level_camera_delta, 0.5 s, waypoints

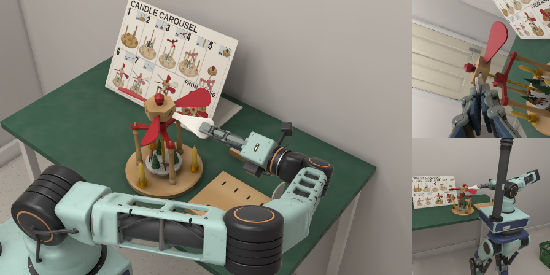R 6 832 957, -79 7 61, 39 82 42, 3. Base. Camera 1061, 0 67 75, 100 0 0

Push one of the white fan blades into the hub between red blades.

R486501511500500501497
